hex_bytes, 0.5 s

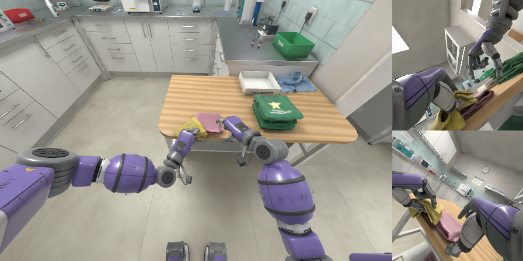R 112 443 349, -25 85 46, -40 -53 75, 48, tips 15 4 124, 15 90 126, 6 43 74, -10 40 66. L 6 462 348, 42 47 78, -22 88 -42, 0, tips 15 -39 123, 16 -60 125, 7 -45 63, -10 -43 55. Base. Head 0 52. Camera 1310, 0 78 62, 100 0 0

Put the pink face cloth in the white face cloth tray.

7A98B6902A557FC8007078007DF8007FF825801800800800800800800800800800800800800FFF800800800800800800800800800800800800800800800800800
